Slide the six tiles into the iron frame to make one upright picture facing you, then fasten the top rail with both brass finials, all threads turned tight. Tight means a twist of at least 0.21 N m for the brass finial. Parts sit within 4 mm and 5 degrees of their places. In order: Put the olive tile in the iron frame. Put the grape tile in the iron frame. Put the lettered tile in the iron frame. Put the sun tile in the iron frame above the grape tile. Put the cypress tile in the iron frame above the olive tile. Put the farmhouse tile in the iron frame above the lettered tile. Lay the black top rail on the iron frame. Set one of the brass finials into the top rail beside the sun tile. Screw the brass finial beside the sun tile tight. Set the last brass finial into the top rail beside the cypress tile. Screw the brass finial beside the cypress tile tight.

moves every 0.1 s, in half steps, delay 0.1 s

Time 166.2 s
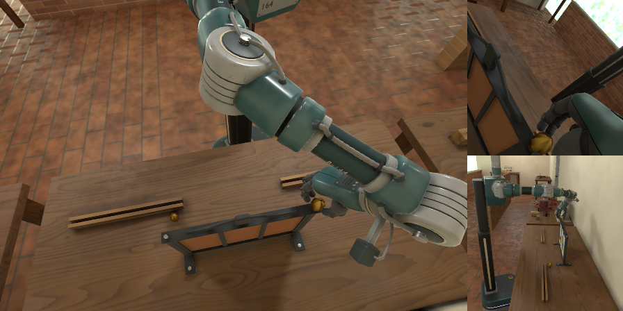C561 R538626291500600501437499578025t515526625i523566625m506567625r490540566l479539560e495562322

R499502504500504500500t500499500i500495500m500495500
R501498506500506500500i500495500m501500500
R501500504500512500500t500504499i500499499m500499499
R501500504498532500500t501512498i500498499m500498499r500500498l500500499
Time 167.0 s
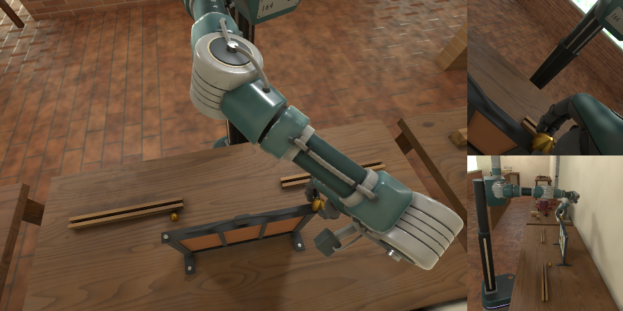C561 R538627291500600501479499598021t515528624i524564625m506565625r490540563l479539557e491564321

R499500506500612500500t502514496i499493498m499493498r500500497l500500498e403500496
R501500506500612500500t502515496r500500497l500500498
R501500506498612500500t503515496l500500498e387490510
R501500504498612499500r500501497l500501498
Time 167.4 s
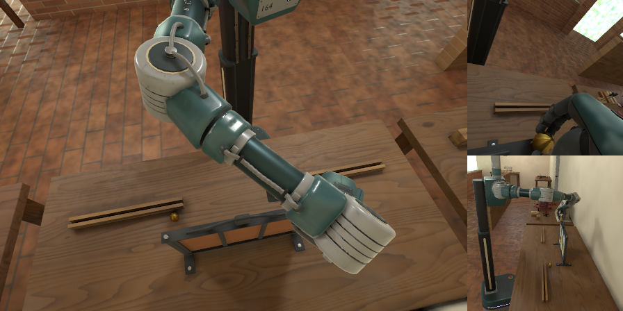C561 R538627291499600500561500579021t514528624i524563625m506564625r491540559l479540554e466564321

R501500504498612499500l500501498e397482524
R501500504498608499500
R501500504498600499500r499501499l500501499
R503500503498590499500e450462522
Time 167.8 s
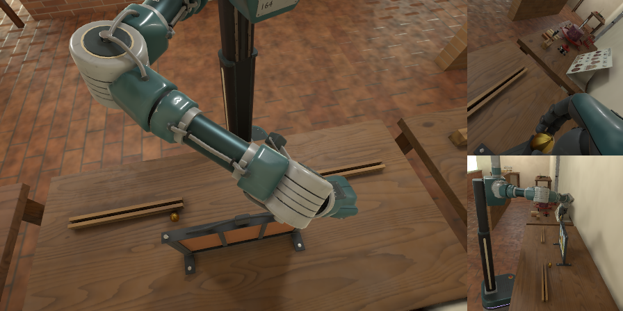C561 R538627291500600500599500517021t515528624i524563625m506565625r490541557l478541552e448559326

R502498501498576499500e478448513
R500498502498566500500r500501499
R500498502498560500500
R501500504500558500500e505464505
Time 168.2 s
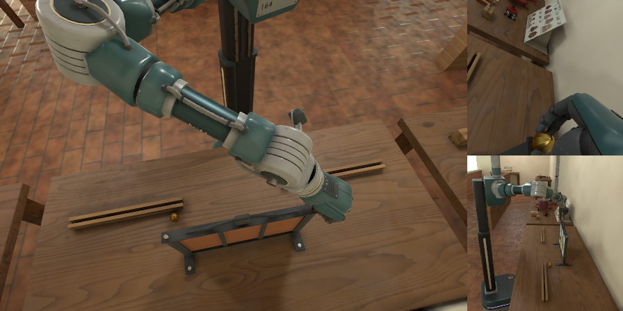C561 R539627291500600500596500473021t515528624i524563625m506565625r490542556l478542551e445551328

R501498504500560500500e500492502
R501498504500560500500e494518499
R501498504500562500500e495540495
R500498502498576500500e508550490
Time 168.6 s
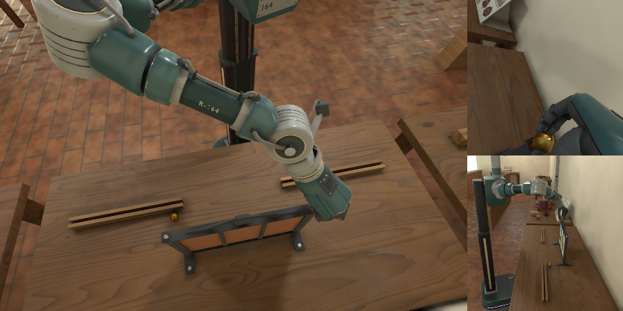C561 R539627291500600500574500433021t515528624i524563625m506565625r490542556l478542551e445550328

R502498501498596500500
R502498501498608500500t500514496m501493497r500501499l500500499
R502498501500612500500
R500498500500612500500
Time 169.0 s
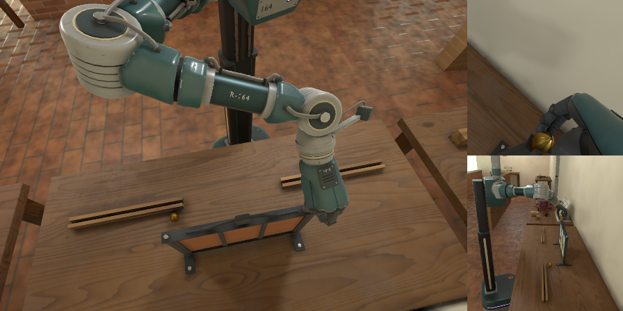C561 R539627291500600500514500401021t515528624i524563625m507565625r490543556l478542551e455556324

R500496500498612500500e602504478
R500496502499612502500e603496484
R500496502500614502500
R499496502500614500500e589514495
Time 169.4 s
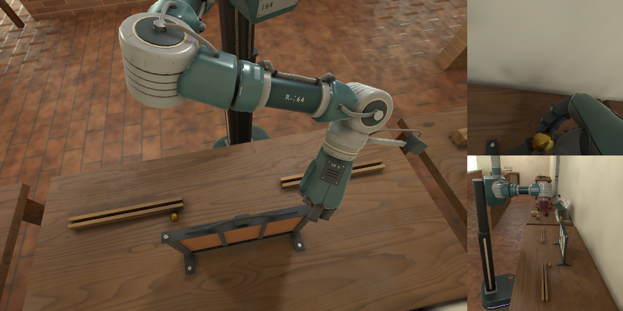C561 R539627291500600500448500414021t514528624i524563625m507565625r490543555l478542550e470556321

R499498502500612500500e589496502
R499498502500612502500e586474508
R497496503500612502500e583472511
R499496504500602500500e567476513
